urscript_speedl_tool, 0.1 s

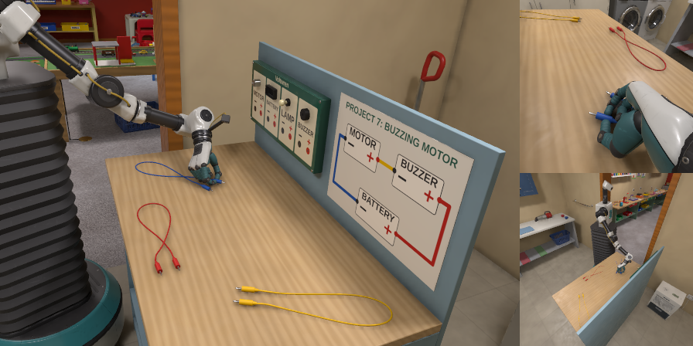R -107 645 1184, 46 87 -18, -37 0 -93, 0, tips 17 35 106, 19 57 108, 6 43 66, -10 40 59, -21 39 53. Base. Camera 1464, 2 45 89, 100 -5 0

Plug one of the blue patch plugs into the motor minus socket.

speedl(in_tool([0.051, 0.000, -0.088, 0.06, -0.01, -0.02]), a=5)
rq_move(255)
set_thumb([0.000, 0.000, 0.000])
set_index([0.000, 0.000, 0.000])
set_middle([0.000, 0.000, 0.000])
set_ring([0.000, 0.000, 0.000])
set_little([0.000, 0.000, 0.000])
set_base([0.000, 0.000, 0.00])
